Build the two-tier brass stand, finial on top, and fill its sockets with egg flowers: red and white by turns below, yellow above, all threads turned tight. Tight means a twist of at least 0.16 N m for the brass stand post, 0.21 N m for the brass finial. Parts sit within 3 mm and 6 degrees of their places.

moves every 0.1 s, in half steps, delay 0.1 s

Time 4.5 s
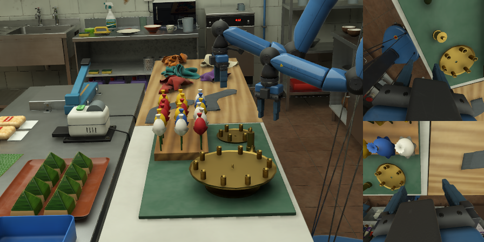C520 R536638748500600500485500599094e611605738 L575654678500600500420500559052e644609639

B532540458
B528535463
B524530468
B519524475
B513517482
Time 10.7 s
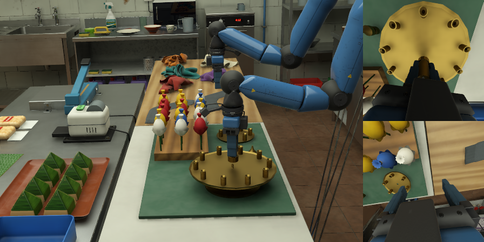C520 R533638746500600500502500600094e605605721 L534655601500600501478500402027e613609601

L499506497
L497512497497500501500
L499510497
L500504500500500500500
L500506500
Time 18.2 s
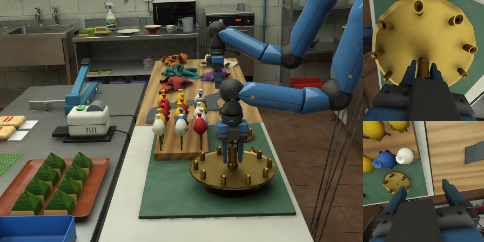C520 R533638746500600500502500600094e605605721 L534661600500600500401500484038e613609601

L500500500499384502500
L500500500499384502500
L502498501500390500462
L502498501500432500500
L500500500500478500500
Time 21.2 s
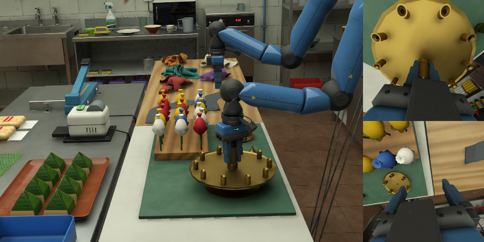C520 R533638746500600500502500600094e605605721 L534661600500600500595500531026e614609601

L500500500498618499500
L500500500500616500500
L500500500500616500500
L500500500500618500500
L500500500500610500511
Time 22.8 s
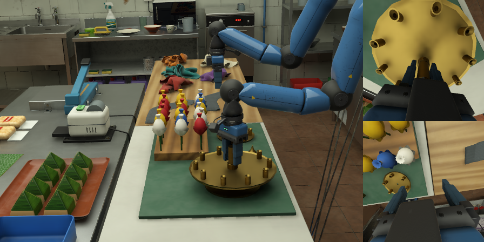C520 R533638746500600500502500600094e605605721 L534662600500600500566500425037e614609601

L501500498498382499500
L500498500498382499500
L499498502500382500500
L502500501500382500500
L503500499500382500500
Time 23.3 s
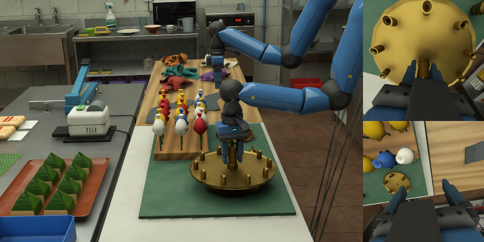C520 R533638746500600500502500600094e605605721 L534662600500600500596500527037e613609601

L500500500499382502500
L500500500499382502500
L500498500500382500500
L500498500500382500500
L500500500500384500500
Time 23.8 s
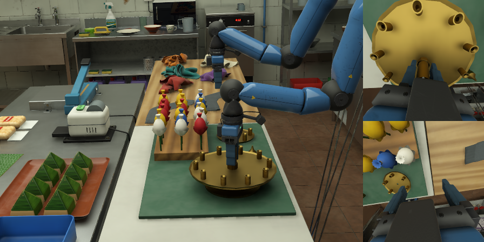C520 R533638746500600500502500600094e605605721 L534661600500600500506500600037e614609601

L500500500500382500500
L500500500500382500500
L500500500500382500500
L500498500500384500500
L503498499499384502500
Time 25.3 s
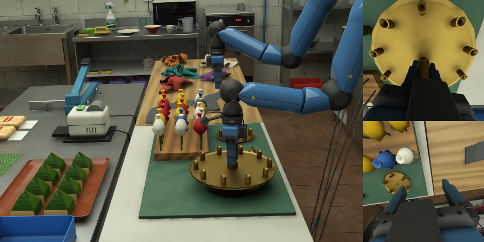C520 R533638746500600500502500600094e605605721 L534662600500600500479500402027e613609601

hold
hold
L500498500500508500500
L500500500500550500500
L500500500500594500500
L500500500500614500500
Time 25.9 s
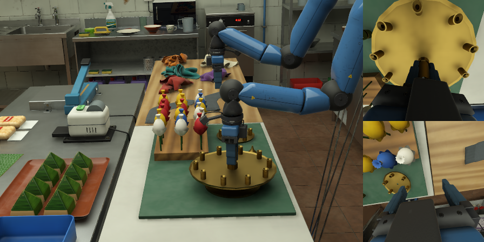C520 R533638746500600500502500600094e605605721 L534662600500600500464500407027e613609601

L500500500500618500500
L500500500500618500500
L500500500500618500500
L500500500500618500500
L501500498501616498500
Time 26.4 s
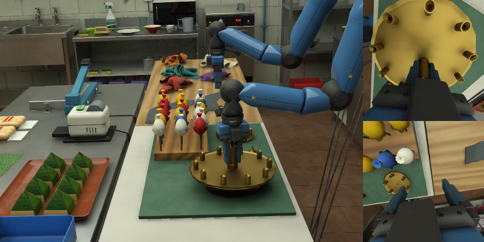C520 R533638746500600500502500600094e605605721 L534662600500600500400500491027e614609601

L500500500501618498500
L500500500500618500500
L500500500500618500500
L500500500501618498500
L500500500501618498500
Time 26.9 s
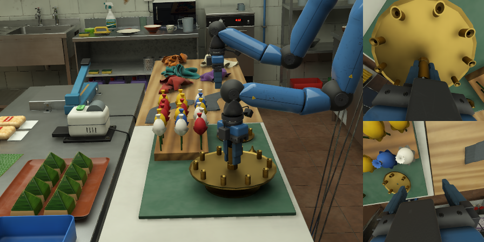C520 R533638746500600500502500600094e605605721 L534662600500600500458500591027e614610601

L500500500500618500500
L500500500500618500500
L500500500500616500500
L500500500500616500500
L500500500498618499500
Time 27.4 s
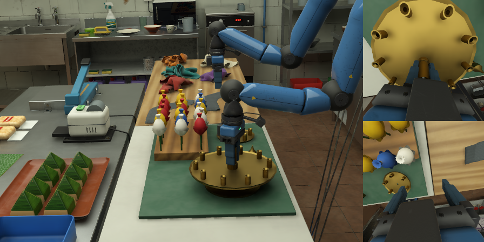C520 R533638746500600500502500600094e605605721 L534662600500600500554500584027e614610601

L500500500498618499500
L500500500500618500500
L500500500500618500500
L500500500500618500500
L500500500500618500500
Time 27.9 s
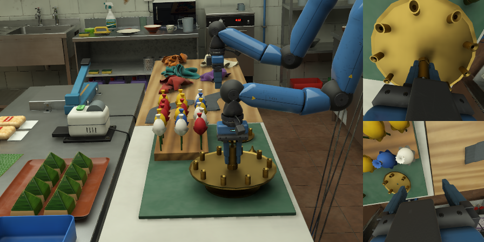C520 R533638746500600500502500600094e605605721 L534662600500600500599500487027e614609601

L500500500500618500500
L500500500500618500500
L500500500500610500511
L500500500500568500500
hold
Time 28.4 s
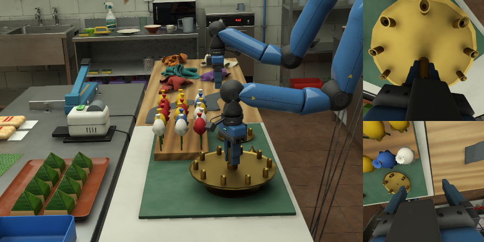C520 R533638746500600500502500600094e605605721 L534662600500600500534500406027e614609601

hold
L500498500500500500500
hold
L502500501
hold
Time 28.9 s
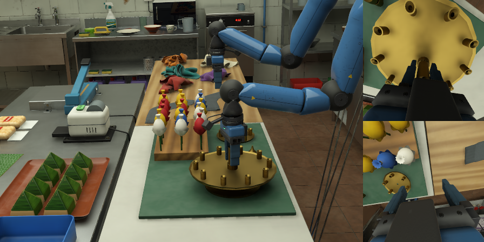C520 R533638746500600500502500600094e605605721 L534662600500600500524500403038e614609601

hold
hold
L500498500500450500500
L500498500500402500500
L500500500500386500500
L500500500500384500500
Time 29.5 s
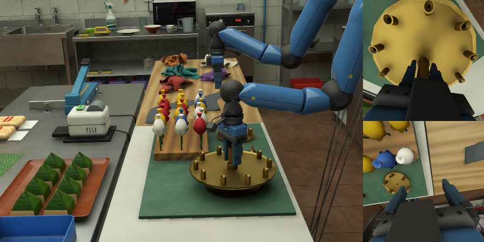C520 R533638746500600500502500600094e605605721 L534662600500600500557500418038e614609601

L500500500498382499500
L500500500498384499500
L500500500500384500500
L501498498500382500500
L501498498500384500500
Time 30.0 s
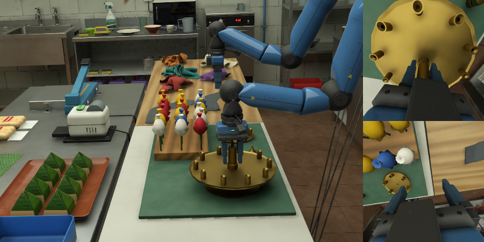C520 R533638746500600500502500600094e605605721 L534662600500600500599500515038e613609601

L500500500499384502500
L502500501500384500500
L502500501500392500462
L500500500500432500500
L500500500500476500500
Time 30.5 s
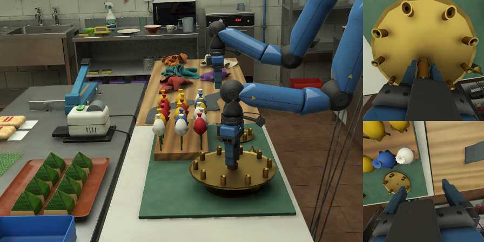C520 R533638746500600500502500600094e605605721 L534662600500600500533500594038e614609601

hold
hold
hold
L500498500500508500500
L500498500500548500500
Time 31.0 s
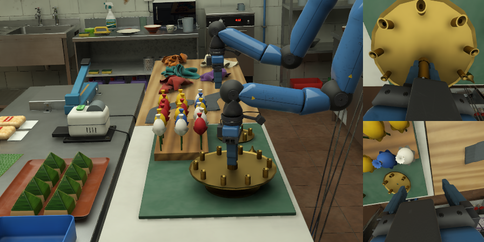C520 R533638746500600500502500600094e605605721 L534662600500600500524500597027e614609601

L500498500500590500500
L500498500500606500500
L500498500500608500500
L500498500500610500500
L500498500500612500500
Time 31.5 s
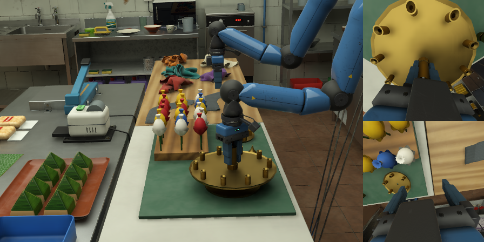C520 R533638746500600500502500600094e605605721 L534662600500600500589500545027e614609601

L500498500500612500500
L500498500500612500500
L500498500500612500500
L500500500501606498500
L500500500500580500500
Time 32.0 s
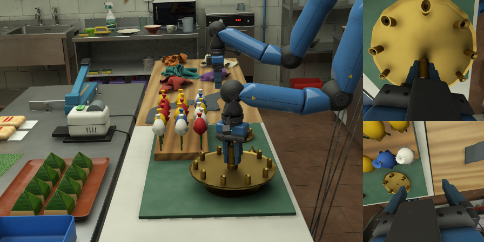C520 R533638746500600500502500600094e605605721 L534662600500600500578500438027e614609601

L500500500500550500500
L500500500500526500500
hold
hold
L502500501500516500500
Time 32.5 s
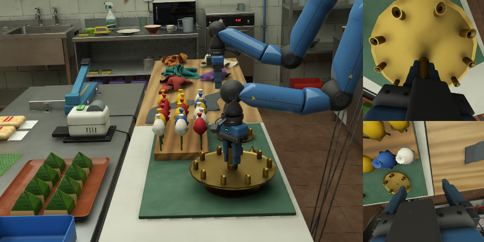C520 R533638746500600500502500600094e605605721 L534662600500600500562500421027e614609601

L502500501500530500500
L500500500500522500500
hold
hold
L500500500500516500500
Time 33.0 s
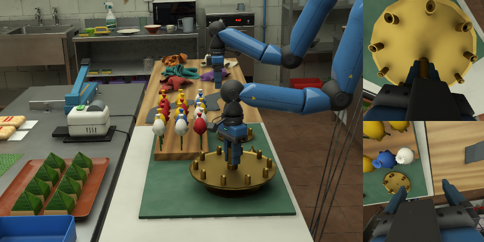C520 R533638746500600500502500600094e605605721 L534662600500600500550500414027e614610601

L500500500500530500500
L500500500500522500500
hold
hold
L500500500500518500500
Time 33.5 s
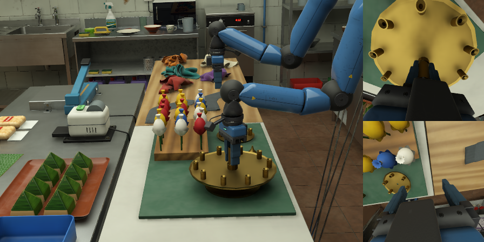C520 R533638746500600500502500600094e605605721 L534662600500600500538500408027e614610601

L500500500500530500500
L502500501498522499500
hold
hold
L500500500501502498510
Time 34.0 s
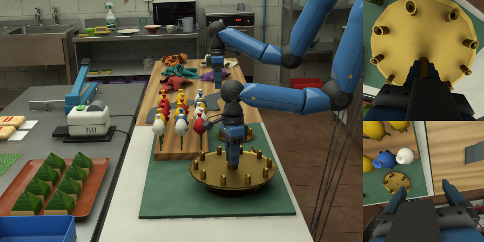C520 R533638746500600500502500600094e605605721 L534662600499600500525500403027e614610601

hold
hold
hold
hold
hold
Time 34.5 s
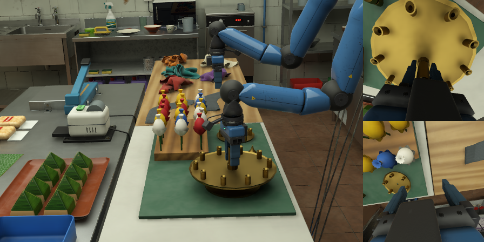C520 R533638746500600500502500600094e605605721 L534662600500600500524500403037e614609601

hold
L502498501
hold
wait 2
L501500498500452500500
L500500500500404500500
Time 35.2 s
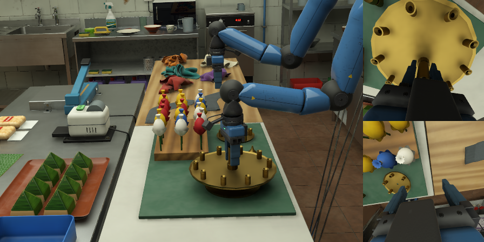C520 R533638746500600500502500600094e605605721 L534662600500600500538500407037e614609601

L500500500498388499500
L500500500498386499500
L500498500499386502500
L500498500499386502500
L500500500500386500500
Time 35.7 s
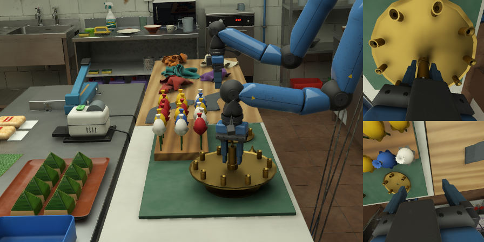C520 R533638746500600500502500600094e605605721 L534662600500600500599500490037e614609601

L500500500500386500500
L500500500500388500500
L502500501500394500463
L502500501500434500500
L501498498500478500500
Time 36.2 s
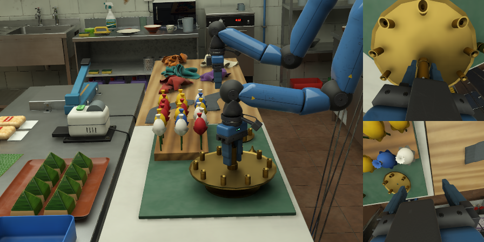C520 R533638746500600500502500600094e605605721 L534662600500600500570500572035e614609601

hold
L500498500500508500500
L500498500500544500500
L500498500500584500500
L501500498500604500500
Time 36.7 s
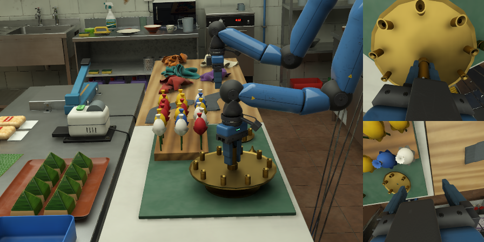C520 R533638746500600500502500600094e605605721 L534662600500600500582500557027e614609601

L500500500500608500500
L500500500500608500500
L500500500500606500500
L500500500501606498500
L501500498500602500500
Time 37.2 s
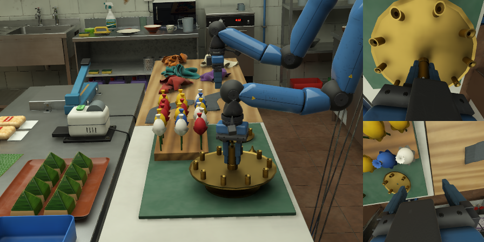C520 R533638746500600500502500600094e605605721 L534662600500600500592500462027e614609601

L500500500501578498500
L500500500501550498500
L500500500500526500500
hold
hold
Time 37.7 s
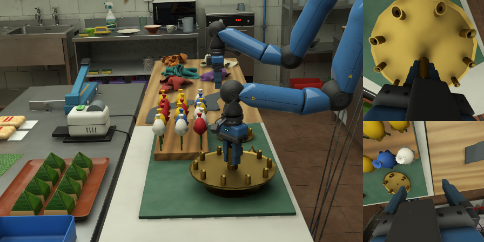C520 R533638746500600500502500600094e605605721 L534662600500600500562500421027e614609601

L502500501500516500500
L502500501500530500500
L500500500500522500500
hold
hold
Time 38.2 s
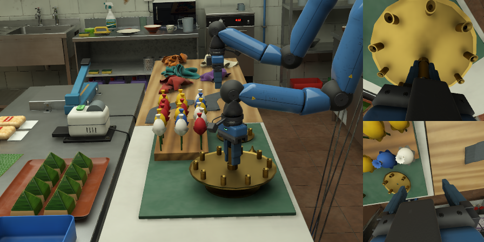C520 R533638746500600500502500600094e605605721 L534662600500600500550500413027e614609601

L500500500500516500500
L500500500500530500500
L500500500500522500500
hold
hold
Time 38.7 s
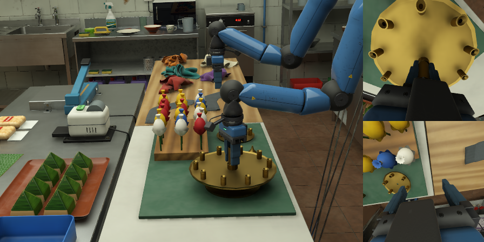C520 R533638746500600500502500600094e605605721 L534662600500600500538500408027e614609601

L500500500500518500500
L500500500500530500500
L502500501498522499500
hold
hold
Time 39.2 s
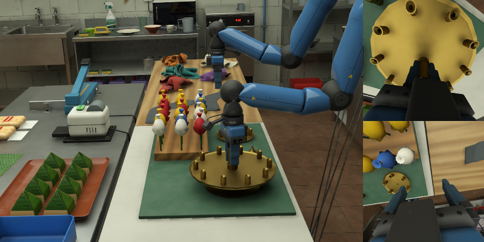C520 R533638746500600500502500600094e605605721 L534662600500600500525500403027e614610601

L500500500500502500510
hold
hold
hold
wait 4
L502498501500452500500
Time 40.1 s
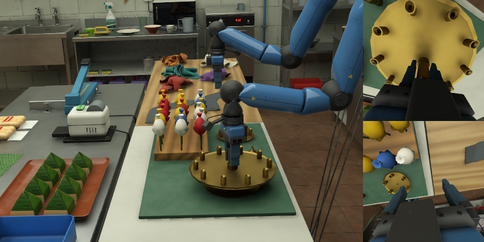C520 R533638746500600500502500600094e605605721 L534662600500600500524500403037e614610601

L502498501500404500500
L501500498500388500500
L501500498500386500500
L500500500500386500500
L500498500500386500500
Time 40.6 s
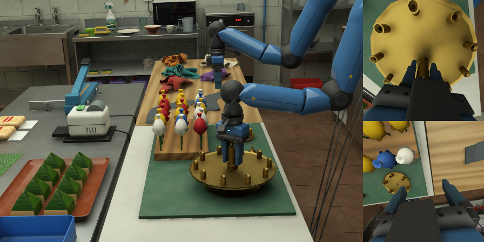C520 R533638746500600500502500600094e605605721 L534662600500600500591500458037e614610601

L500498500500386500500
L500500500500386500500
L500500500500386500500
L500500500500386500500
L500500500500386500500
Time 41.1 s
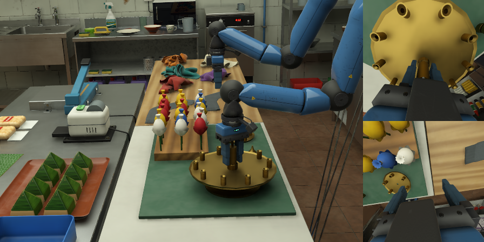C520 R533638746500600500502500600094e605605721 L534662600500600500585500552037e614609601

L500500500500386500500
L500498500500386500500
L502498501500394500463
L502500501500436500500
L500500500500478500500
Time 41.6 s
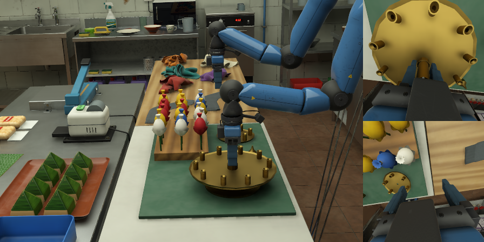C520 R533638746500600500502500600094e605605721 L534662600500600500496500600037e614609601

hold
hold
hold
L502500501500508500500
L502500501500546500500
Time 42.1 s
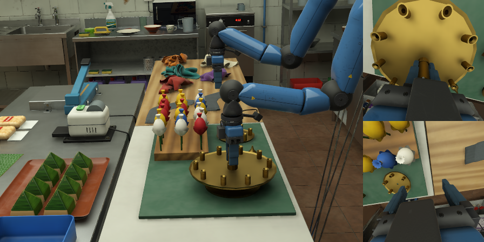C520 R533638746500600500502500600094e605605721 L534662600500600500486500599027e614609601

L500500500500588500500
L500500500500606500500
L500500500500610500500
L500500500500610500500
L500500500500610500500
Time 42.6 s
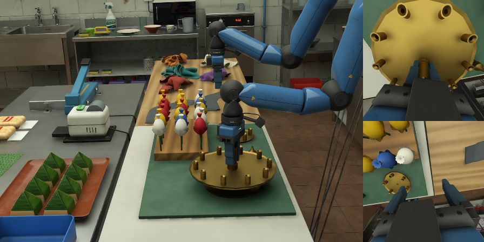C520 R533638746500600500502500600094e605605721 L534662600500600500565500576026e614609601

L500500500500610500500
L501500498500610500500
L501500498500610500500
L501500498500610500500
L500500500501610498500
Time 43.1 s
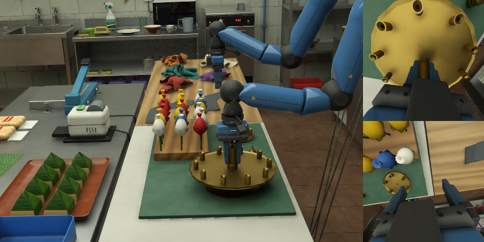C520 R533638746500600500502500600094e605605721 L534662600500600500600500493027e614609601

L500500500500606500500
L502500501500582500500
L501500503500550500500
L502500501500524500500
L502500501500510500500
